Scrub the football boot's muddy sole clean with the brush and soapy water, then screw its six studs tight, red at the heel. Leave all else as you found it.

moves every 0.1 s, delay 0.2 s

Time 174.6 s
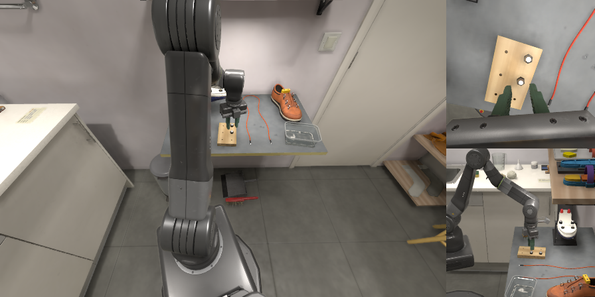C549 R513642403499600500594501533031e488525336

hold
R500505499
R499511500
R499514500500499500500
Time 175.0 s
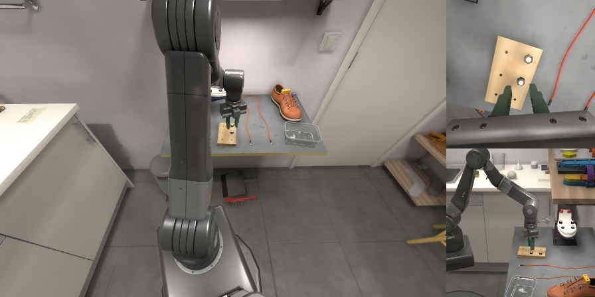C549 R513642404499600500594500533031e488525336

R499514500
R500513499
R500511498
hold
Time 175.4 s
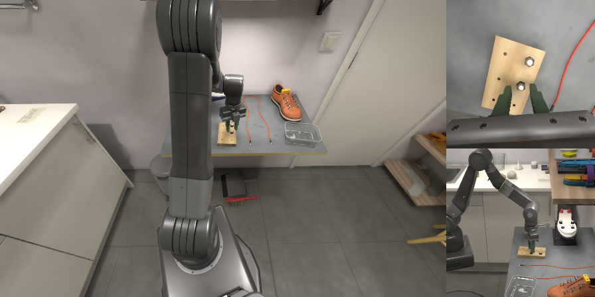C549 R513649404499600500594501534031e489528340

hold
R499499499500500499469
hold
R499500499500500500500
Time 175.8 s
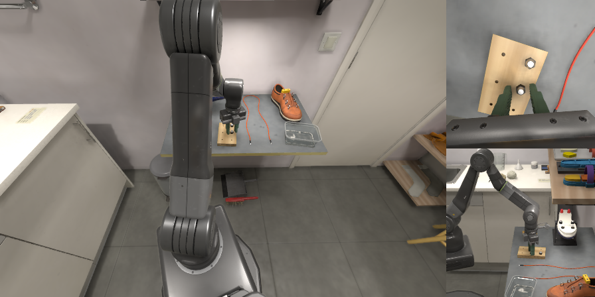C549 R513651404500600500594500534031e489528341

R500499499
hold
hold
hold
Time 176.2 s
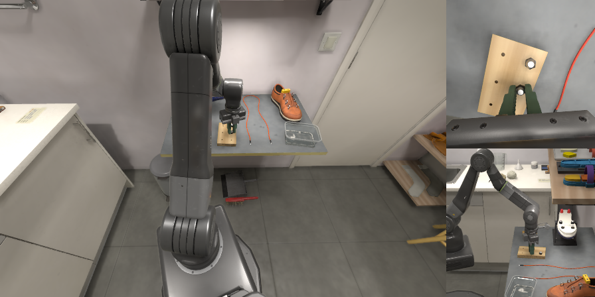C549 R513651404500600500594500534015e489528341

hold
R500492499
R500484499500499500500
R499475499500495500500
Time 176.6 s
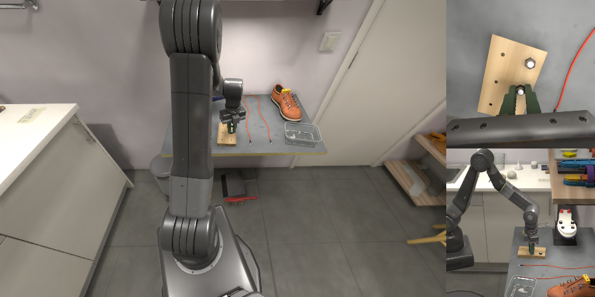C549 R513651404500600500594500534015e489528341

R499468500500490500500
R499463502500485500500
R498463504500483500500
R497465507500482500500
